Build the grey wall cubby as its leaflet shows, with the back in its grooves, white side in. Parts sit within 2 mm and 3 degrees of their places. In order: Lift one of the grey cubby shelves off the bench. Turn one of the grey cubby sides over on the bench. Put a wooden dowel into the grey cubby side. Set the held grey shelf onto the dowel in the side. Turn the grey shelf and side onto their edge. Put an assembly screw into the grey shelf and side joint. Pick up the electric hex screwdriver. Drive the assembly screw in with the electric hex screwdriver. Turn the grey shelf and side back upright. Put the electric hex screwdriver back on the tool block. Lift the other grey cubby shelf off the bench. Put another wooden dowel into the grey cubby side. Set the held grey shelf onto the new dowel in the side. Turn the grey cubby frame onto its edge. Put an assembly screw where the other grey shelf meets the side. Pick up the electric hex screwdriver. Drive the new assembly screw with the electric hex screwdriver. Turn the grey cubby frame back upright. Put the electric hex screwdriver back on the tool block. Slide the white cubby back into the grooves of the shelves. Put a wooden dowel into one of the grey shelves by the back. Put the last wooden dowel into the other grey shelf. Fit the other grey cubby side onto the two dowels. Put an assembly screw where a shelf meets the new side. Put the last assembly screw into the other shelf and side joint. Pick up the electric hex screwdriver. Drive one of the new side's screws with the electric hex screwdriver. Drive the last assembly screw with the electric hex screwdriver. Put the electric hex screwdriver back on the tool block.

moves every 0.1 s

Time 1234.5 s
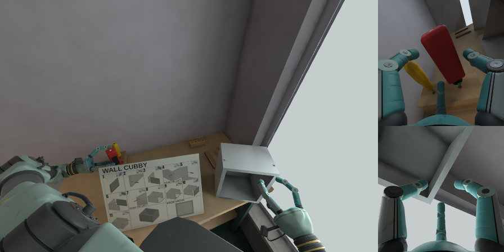C536 R575609306487500599500400500058t500463646i533519646m468519646e599628182 L395631358588506546547496412093t500555646i547473646m453473647e380578298 E528536

R512508480 L467467474
R512508480 L469462469
R510506483 L476464469
R508504487 L483470472
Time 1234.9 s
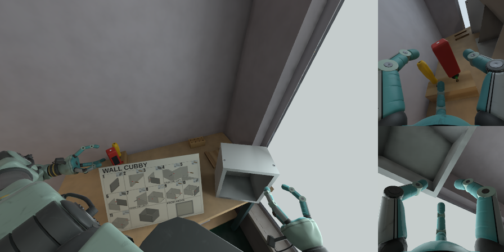C536 R579612301487500599500400500058t500463646i533519646m468519646e601625175 L386622351588506547547496412093t500555646i547473646m453473647e377569296 E528536

R505502491 L491480481
hold
hold
hold
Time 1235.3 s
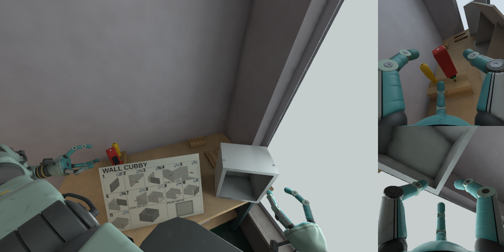C536 R580612299487500599500400500058t500463646i533519646m468519646e601624173 L383617346588506547547496412093t500555646i547473646m453473647e375564295 E528536

hold
hold
hold
hold
